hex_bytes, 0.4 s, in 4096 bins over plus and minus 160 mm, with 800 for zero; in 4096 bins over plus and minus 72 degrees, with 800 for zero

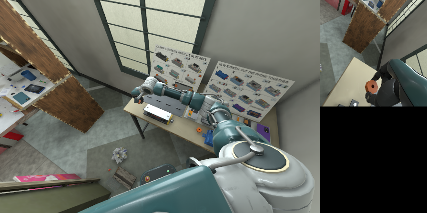R -149 608 433, 1 100 0, -86 1 52, 13, tips 15 28 124, 15 66 125, 6 45 63, -10 42 56, -22 42 51. Base. Head -18 57. Camera 691, 0 84 54, 100 0 0

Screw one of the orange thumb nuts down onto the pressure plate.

7C15F48107FA80594FFE8800800800800800800800800800800800800800800800800800800800800
